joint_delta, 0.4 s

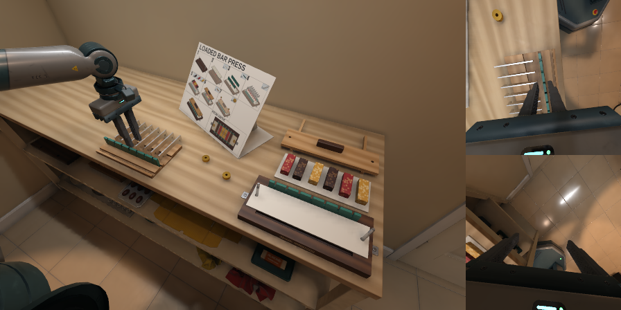R joints 97 85 -92 121 -87 94 -83, 431 -490 126, 0 0 -100, -87 -49 0, 128. L joints 114 70 -120 104 -84 81 -70, 539 490 97, 0 0 -100, -98 18 0, 24. Torso joints 696. Base. Camera 131 24 562, 67 20 -72, 29 -96 0

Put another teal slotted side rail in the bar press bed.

L483501486490490473489500 B500500500
